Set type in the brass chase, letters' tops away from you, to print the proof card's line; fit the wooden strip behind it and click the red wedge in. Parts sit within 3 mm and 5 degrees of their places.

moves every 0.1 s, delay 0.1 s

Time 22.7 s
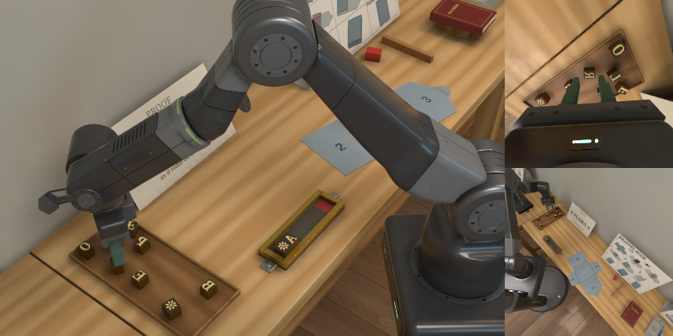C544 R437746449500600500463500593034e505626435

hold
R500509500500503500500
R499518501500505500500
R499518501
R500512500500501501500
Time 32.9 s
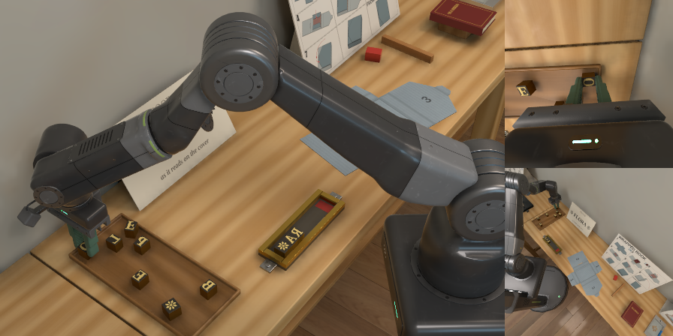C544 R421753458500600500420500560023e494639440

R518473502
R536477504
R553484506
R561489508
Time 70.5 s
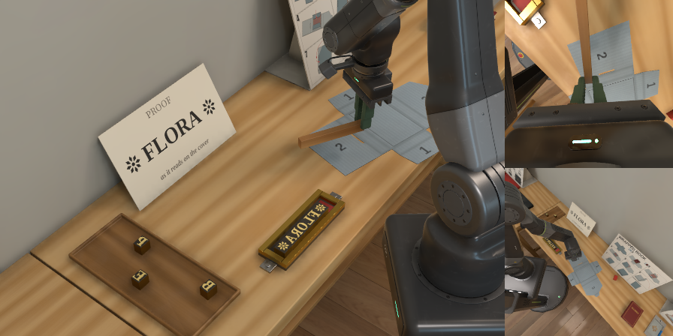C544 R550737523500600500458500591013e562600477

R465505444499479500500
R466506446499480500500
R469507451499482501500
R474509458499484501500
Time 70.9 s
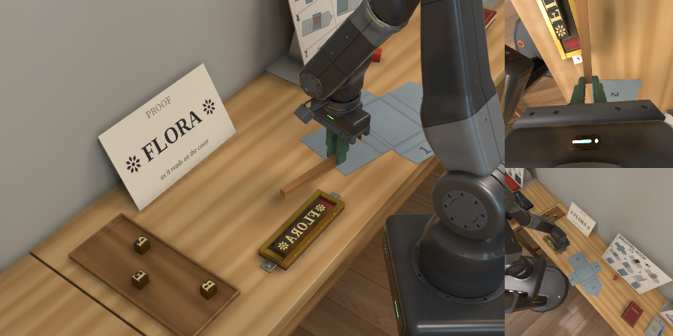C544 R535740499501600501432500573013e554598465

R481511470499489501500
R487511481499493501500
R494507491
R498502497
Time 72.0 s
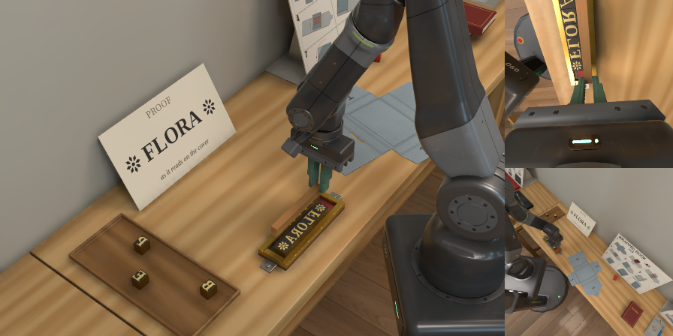C544 R528745488500600500421500562013e546600460

hold
R500506499
R501512499
R501513499500499500500
R502509499
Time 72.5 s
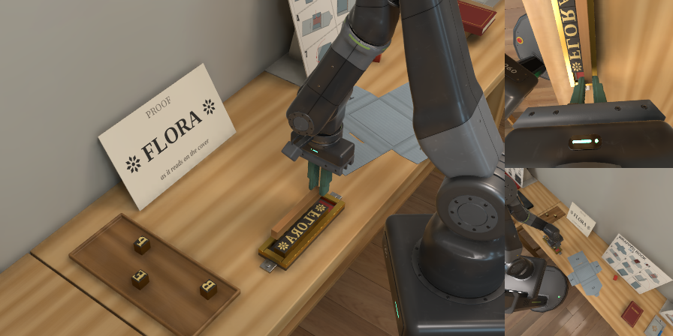C544 R528747487500600500421500562013e543601461

R502507498
R501506499
R501506499
R501505499
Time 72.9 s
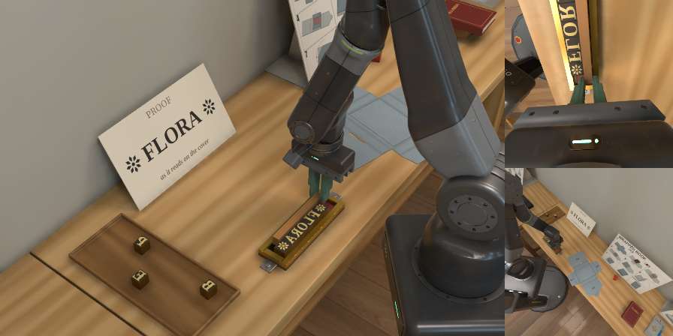C544 R528751487500600500421500561013e539604463

R500504499
R501503499500500500510
R501501500500501500508
hold
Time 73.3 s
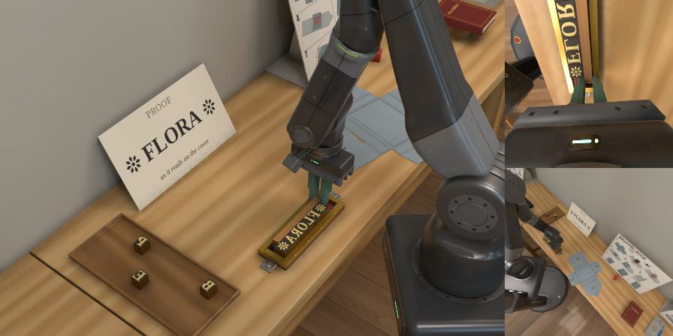C544 R528753487500600500421500561013e536605465

hold
R501500501
R506499508
R509499515
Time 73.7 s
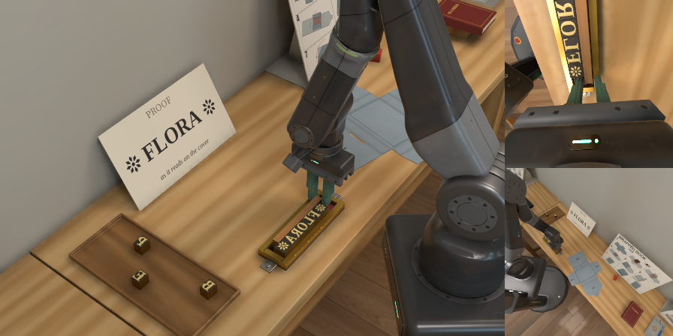C544 R529753487500600500421500562021e536605465

R502499514
R492499508
R487499498
R488500489
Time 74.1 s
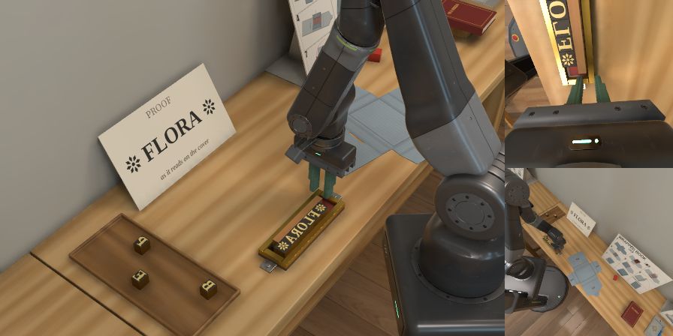C544 R529753493500600499422500562021e538606468

R492500488
R496499492
R500498498
R502497502
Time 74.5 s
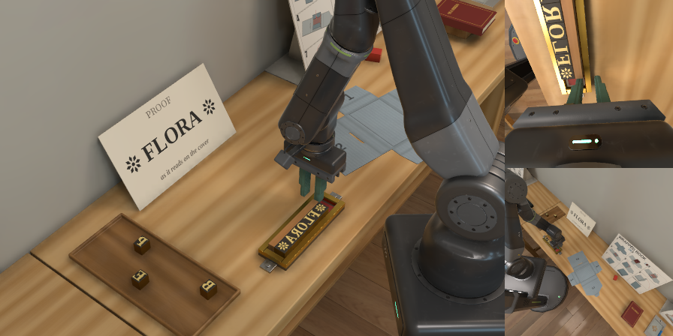C544 R525753489500600500421500562021e535606465

hold
R501499500
hold
R501499500
R501498500500500500531
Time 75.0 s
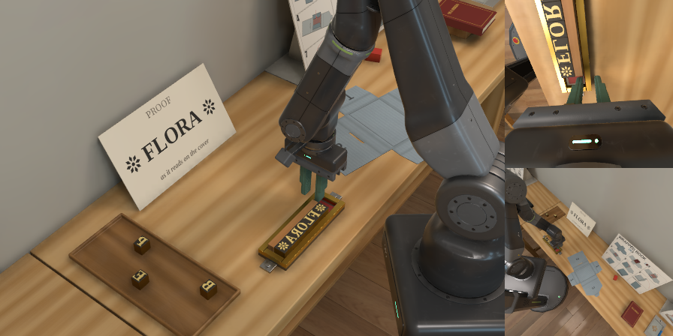C544 R525752490500600500421500562021e536605465

R501491500
R502483504501499500500
R507479518501498500500
R513481535500497500500
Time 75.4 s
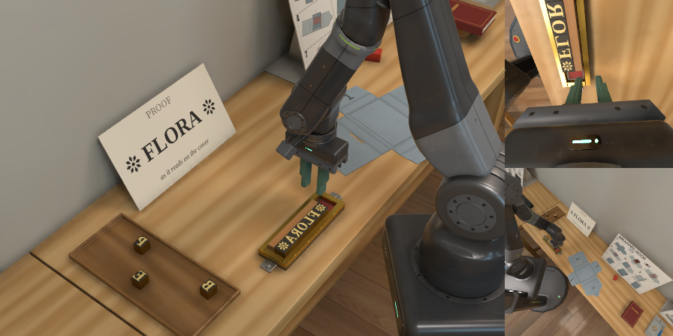C544 R526747492500600500421500561035e541603464

R518485548500496500500
R520489554500495500500
R520492557500495500500
R521494558501495500500
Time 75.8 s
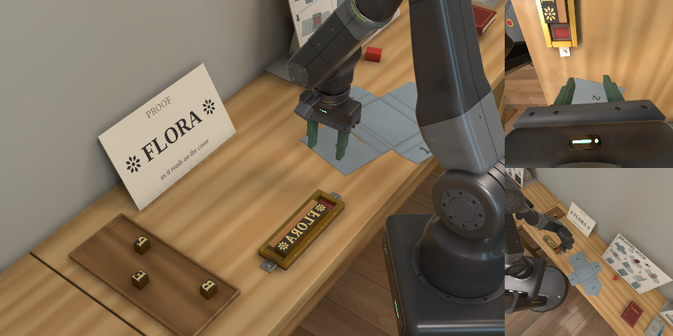C544 R534741513499600499417500556052e550601471

R521495558501495499500
R521496558501495499500
R521497558501495499500
R521498557500495500500
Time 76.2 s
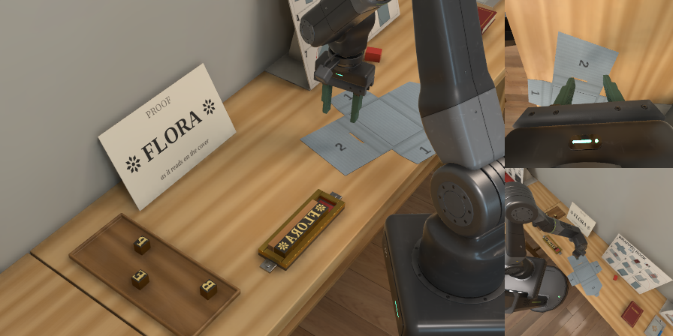C544 R543739538500600500413500550052e556605484

R521499557500495500500
R521499558501495500500
R520499558501495500500
R520500557501495499500
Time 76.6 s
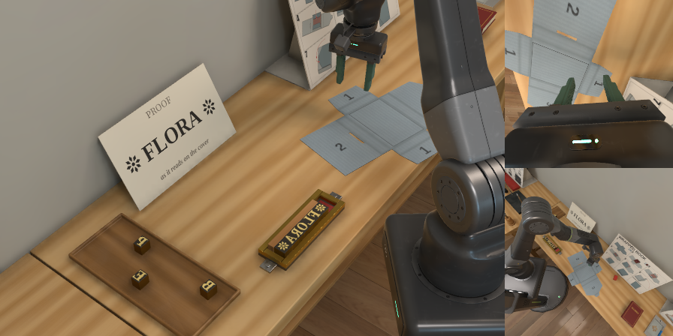C544 R553739564499600499410500543052e560612499

R521502557501495499500
R521502557501495500500
R521503557501495500500
R520505555501496500500
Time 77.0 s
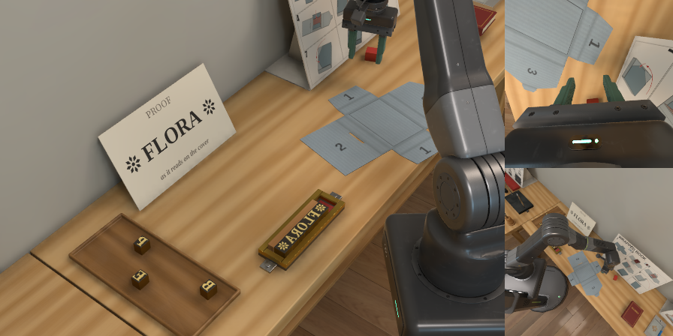C544 R562740589500600500407500536052e564623514

R518507550500496500500
R515508543501496500500
R511509530501497500500
R506509518
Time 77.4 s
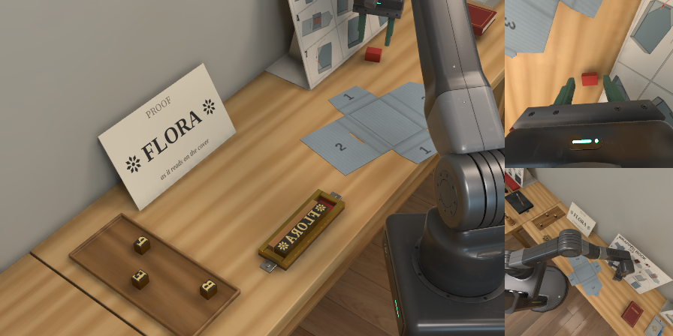C544 R570743610500600499405500530052e568639527

R503506508
hold
hold
hold
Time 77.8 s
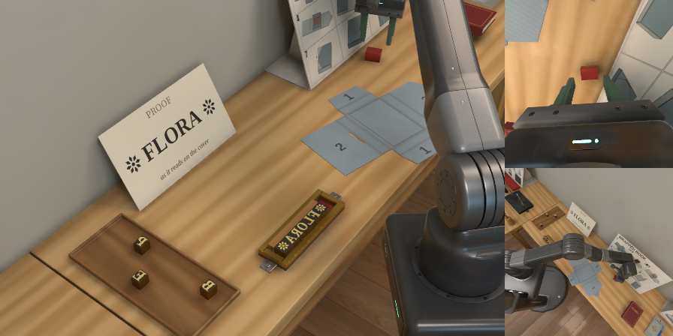C544 R571745614500600500404500529052e569644531

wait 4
R499499499
hold
hold
hold
R500503498
R500507497500501500500
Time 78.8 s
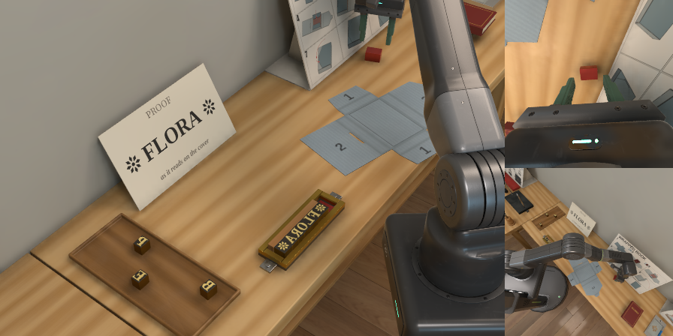C544 R571745613500600500404500529052e569644531

R500514498
R499518499
R499517499
R500512499
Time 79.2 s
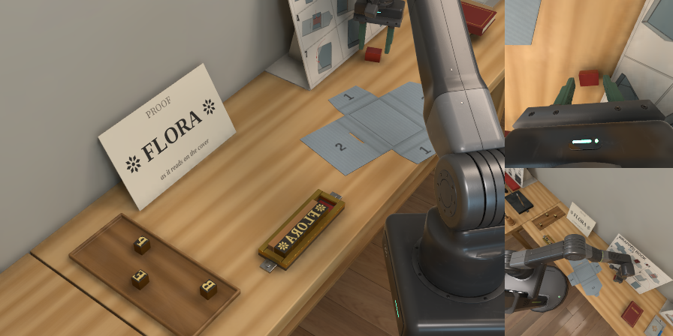C544 R571753613500600500405500530052e568647533

R500506499
hold
hold
R500499499500500500470
hold
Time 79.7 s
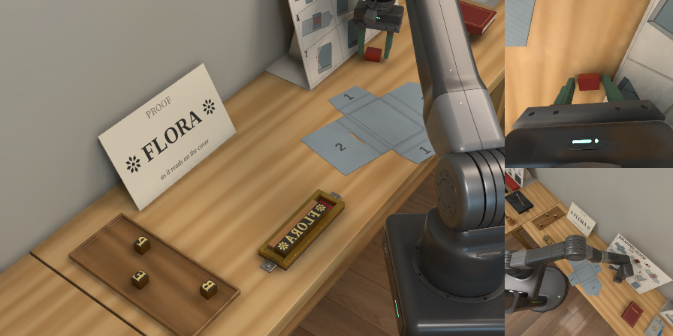C544 R571755613500600500405500530052e568648533

hold
hold
hold
hold
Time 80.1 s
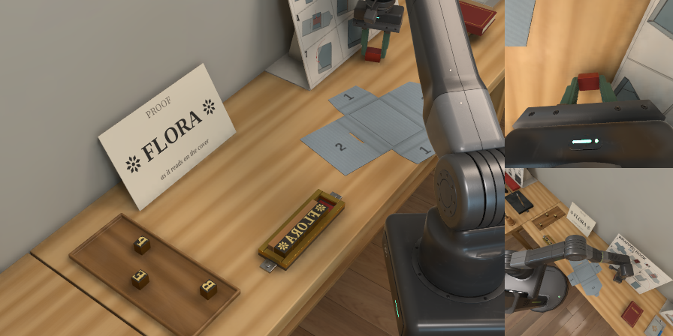C544 R571755613500600500405500530036e568648533

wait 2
R500492499
R500484498
R498477492501501500500
R494473481500502500500
R489476462500503500500
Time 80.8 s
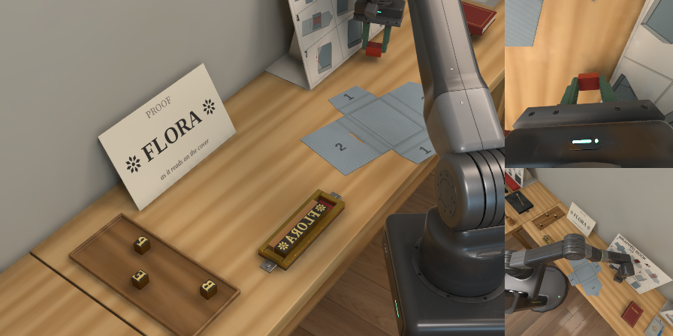C544 R571749612500600500405500531036e568644531

R484482446500504500500
R481487438500505500500
R481491437499505500500
R481494437499505500500
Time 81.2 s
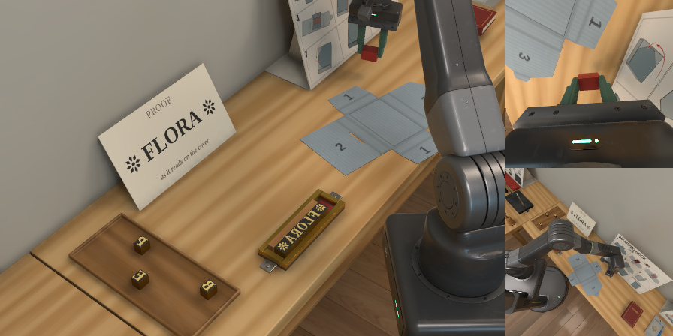C544 R564741591500600501407499536036e565626517

R481495437499505500500
R481496436499505500500
R481497436499505500500
R482497436500505500500
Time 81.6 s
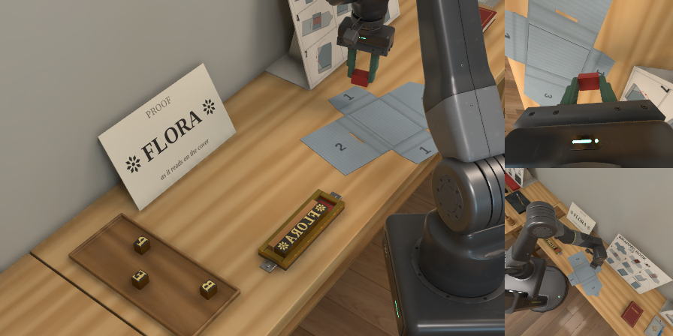C544 R555739564500600500410500543036e562612500

R482498437500505500500
R481499437499505500500
R481500437499505500500
R481501437500505500500
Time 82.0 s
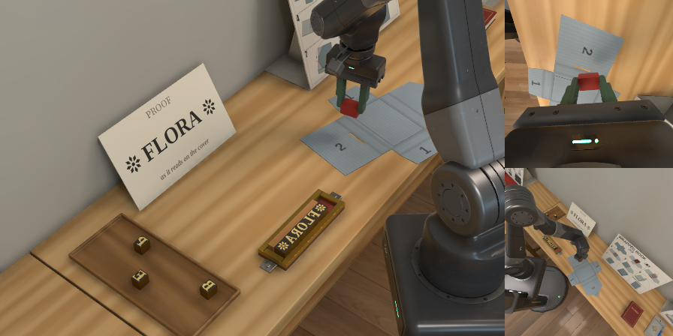C544 R547738536500600500414500550036e558604484

R481502436500504501500
R481504436499504501500
R482505438499505500500
R483507444499505500500
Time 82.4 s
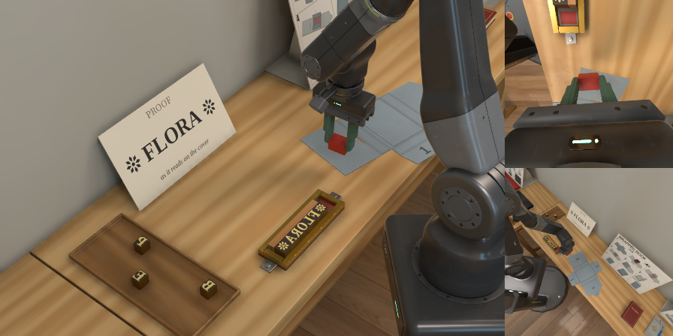C544 R538739509500600501417500556036e555599469

R486508452499504501500
R490510466
R493510478499501500500
R496507489499501500500
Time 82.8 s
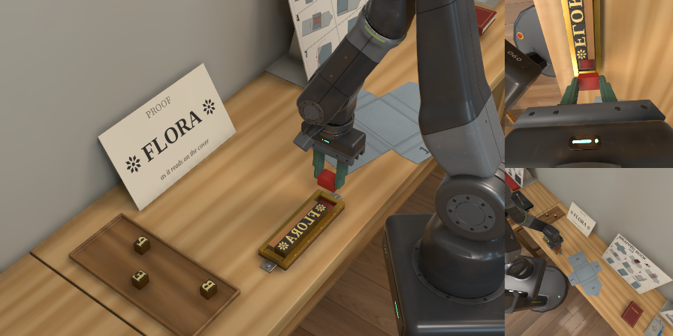C544 R532743488500600501421500561036e549598459

hold
hold
hold
hold
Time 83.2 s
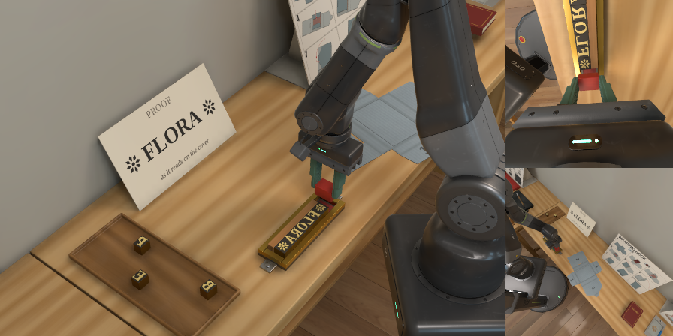C544 R531745486500600500421500562036e547599459

hold
hold
R500500500
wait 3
R501505499
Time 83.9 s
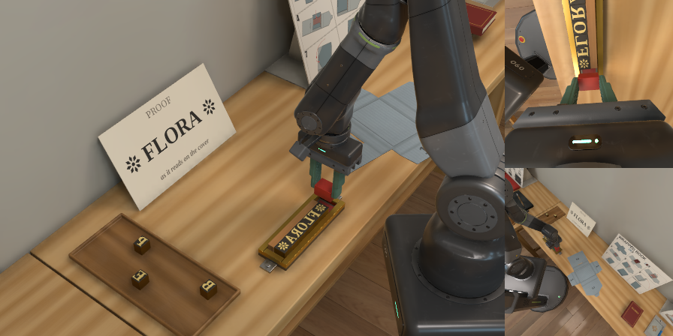C544 R531745486500600500421500562036e547599459

R500510499
R499511499
R500510499
R500508499
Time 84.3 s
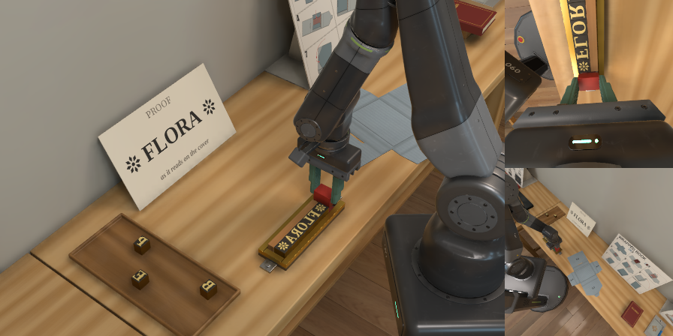C544 R531749486500600500421500562036e542601461

R500507499
R500506500
R501504500
hold
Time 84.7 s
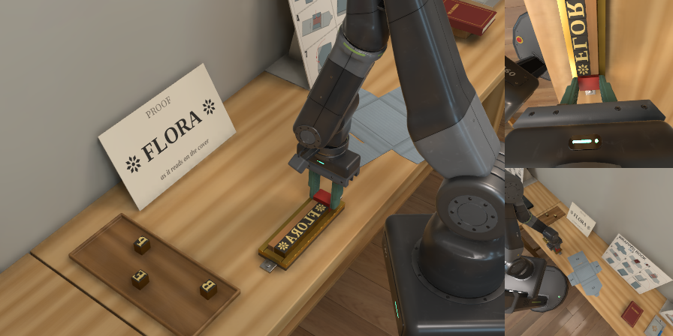C544 R531752486500600500421500562036e538604463

R501500499
hold
hold
R500504500
R501508500
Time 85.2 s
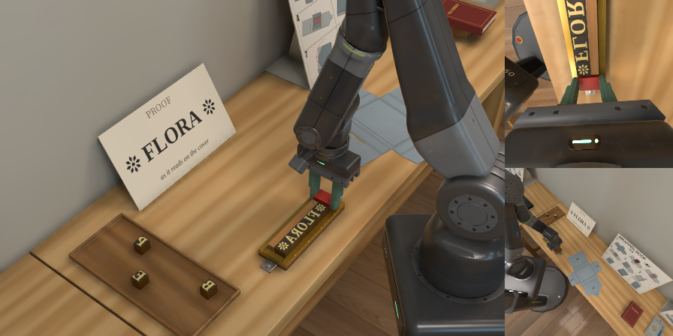C544 R531752486500600500421500562036e537604464

R501510500
R501511500
hold
R501512499
hold
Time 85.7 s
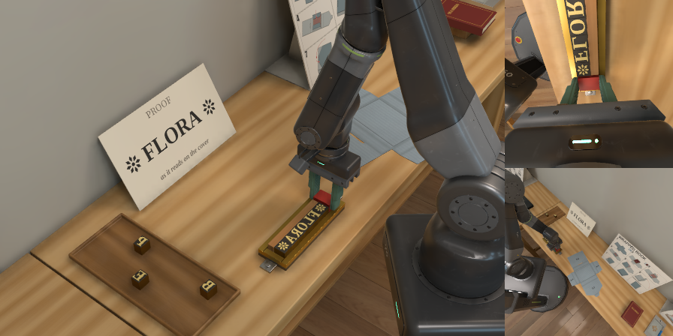C544 R531753486499600500421500562036e537604464

hold
R501506500
R501501500
R501499499
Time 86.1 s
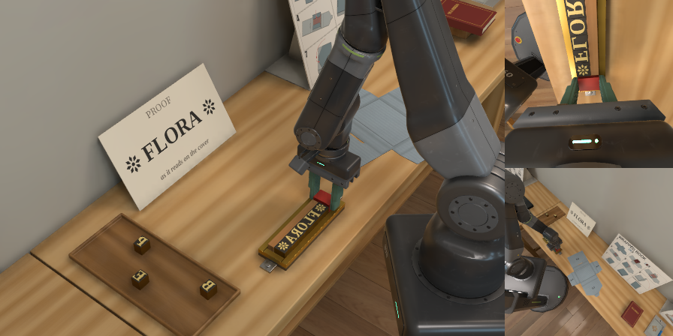C544 R531753486499600500421500562036e537605464

R501497499
hold
hold
R501497500500500500512
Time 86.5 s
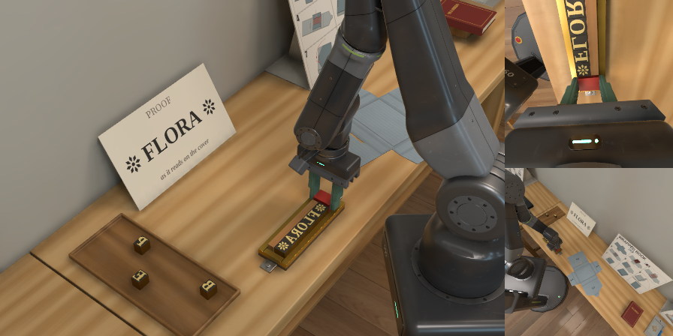C544 R531753486499600500421500562036e537604464

hold
hold
hold
R501498499
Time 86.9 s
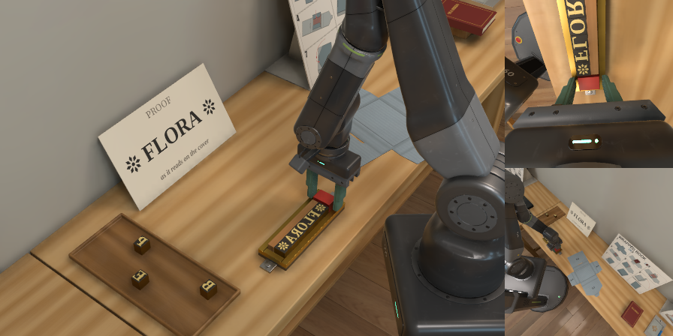C544 R531752486499600500421500562048e538604464

R500492499
R500482498
R498470494
R495462488
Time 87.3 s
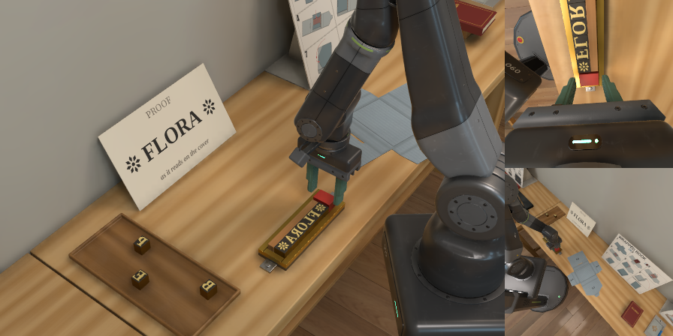C544 R531747485500600500421500562048e543601461

R491463480
R489469476
R491476480
R495482488
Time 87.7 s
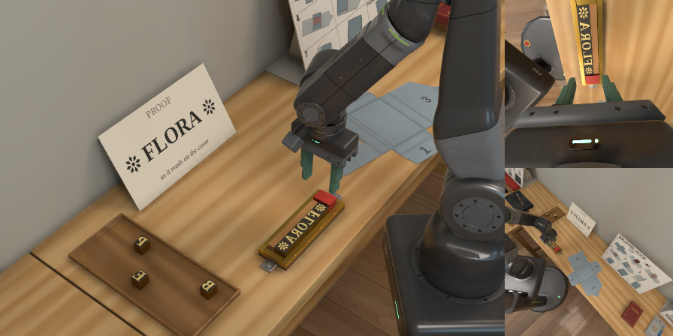C544 R527732477499600500421499562048e560593448

R498490495
hold
hold
hold
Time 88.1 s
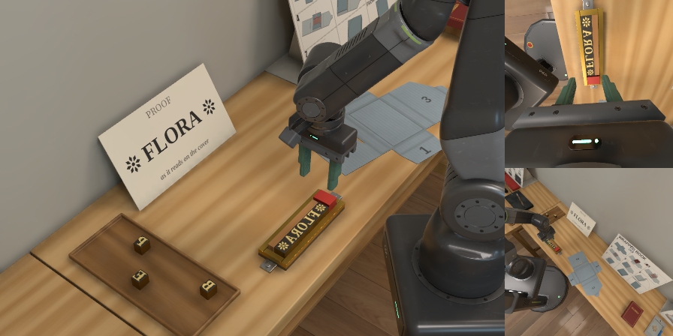C544 R526728475500600500421500562048e567592445

R500500499
hold
hold
hold
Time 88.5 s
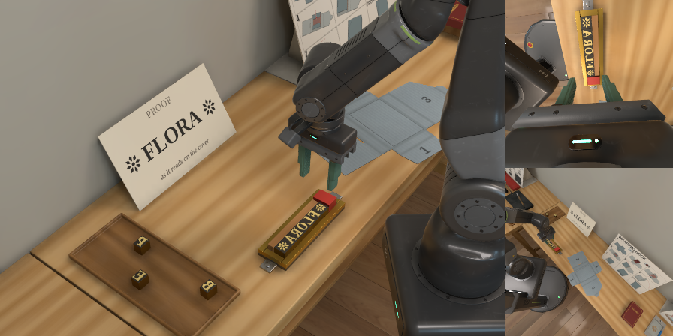C544 R526728475500600500421500562048e566592445

hold
hold
hold
hold
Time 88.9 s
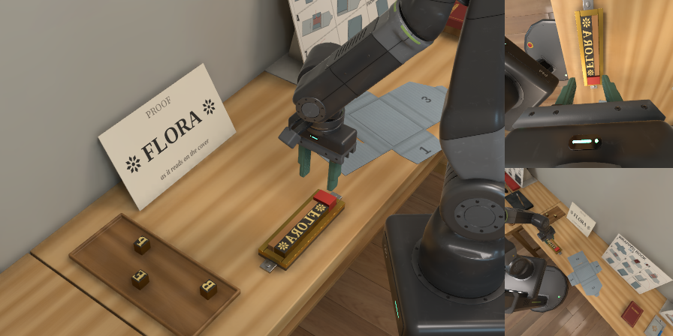C544 R526728475500600500421500562048e566592445

done
